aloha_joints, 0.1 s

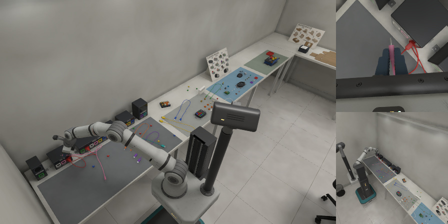R joints 63 57 64 17 38 -37, 450 -674 180, 33 -25 -91, -61 -79 0, 9. Torso joints 585. Base. Camera 617 432 1419, -54 -52 -66, -72 69 6
[1.097, 0.995, 1.110, 0.290, 0.665, -0.638, 0.08, 0.585, 0.000, 0.000, 0.000]

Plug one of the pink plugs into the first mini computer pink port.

[1.056, 1.030, 1.110, 0.082, 0.577, -0.184, 0.00, 0.585, 0.000, 0.000, 0.000]
